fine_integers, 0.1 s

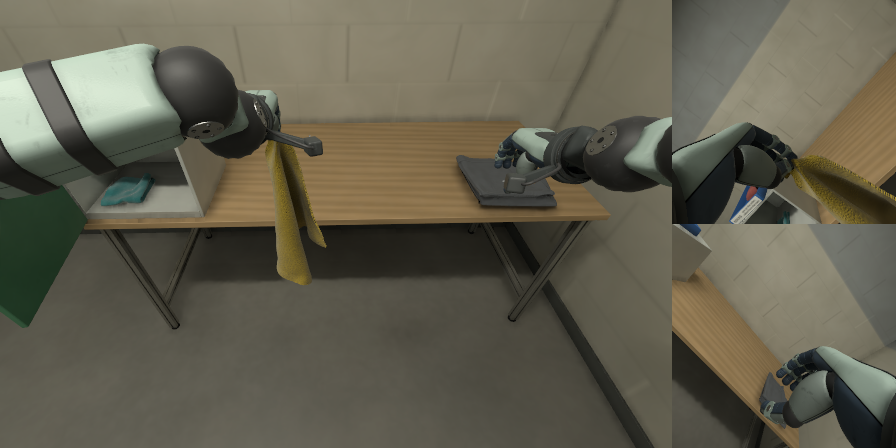R 558 -273 477, 36 0 -93, 93 0 36, 33, tips 12 16 104, 17 62 105, 3 62 105, -11 63 102. L 622 101 513, 50 3 -86, -86 -4 -50, 0, tips 10 -42 101, 19 -46 105, 1 -47 106, -11 -40 103. Base. Head 0 43. Camera 139 -5 766, 73 0 -69, 0 -100 0
55794,-27288,47742,20225,20117,3756,3324,1217,1649,10431,1744,6244,10524,328,6221,10534,-1060,6268,10217,62176,10051,51305,-19657,18713,-5031,0,1020,-4170,10059,1860,-4621,10511,102,-4697,10553,-1053,-4020,10255,0,0,0,8,7522

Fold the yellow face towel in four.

55662,-27026,47857,20211,20106,3737,3323,1230,1624,10433,1741,6250,10521,330,6256,10530,-1057,6279,10216,62036,10316,51350,-19665,18721,-5073,0,1749,-6694,8379,1572,-2572,9418,413,-3442,9892,-1053,-4018,10256,212,-61,-13,11,7520
